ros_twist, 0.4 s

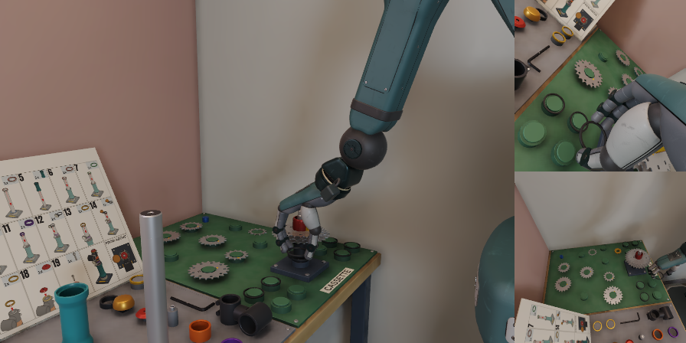R 475 -16 99, 2 0 -100, 100 -7 2, 36, tips 15 21 124, 21 71 125, 4 71 125. Base. Camera 91 632 405, 58 -79 -20, -81 -59 -1

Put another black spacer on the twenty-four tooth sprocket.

twist: {linear: {x: 0.025, y: -0.046, z: 0.149}, angular: {x: 0.01, y: 0.00, z: -0.10}}
gripper: {position: 0.021}
thumb: {thumb_x: 0.000, thumb_y: 0.000, thumb_z: 0.000}
index: {index_x: 0.000, index_y: 0.000, index_z: 0.000}
middle: {middle_x: 0.000, middle_y: 0.000, middle_z: 0.000}
cmd_vel: {linear: {x: 0.000, y: 0.000}, angular: {z: 0.000}}
